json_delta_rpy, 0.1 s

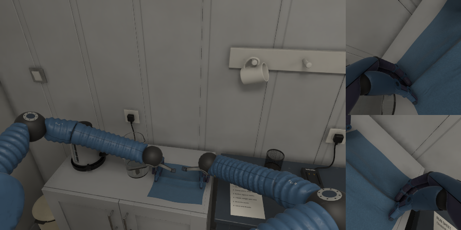R 738 -326 16, -5 8 -100, 100 3 -4, 24, tips 15 21 144, 23 60 142, 6 60 142, -10 60 138. L 736 -106 17, -4 15 -99, -100 -3 4, 22, tips 15 -23 144, 23 -61 142, 6 -59 142, -10 -60 137. Camera -113 -409 949, 82 20 -54, 22 -98 -3

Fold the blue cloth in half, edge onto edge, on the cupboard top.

{"right": {"grip": 0.13, "thumb": {"thumb_x": 0.0, "thumb_y": 1.0, "thumb_z": 0.0}, "index": {"index_x": 0.0, "index_y": -1.6, "index_z": 0.0}, "middle": {"middle_x": 0.0, "middle_y": -1.4, "middle_z": 0.9}, "ring": {"ring_x": 0.0, "ring_y": -1.6, "ring_z": 0.0}}, "left": {"grip": 0.11, "thumb": {"thumb_x": 0.0, "thumb_y": -1.3, "thumb_z": 0.0}, "index": {"index_x": -0.1, "index_y": 1.3, "index_z": 0.1}, "middle": {"middle_x": 0.0, "middle_y": 1.6, "middle_z": 0.0}, "ring": {"ring_x": 0.0, "ring_y": 1.6, "ring_z": 0.0}}}
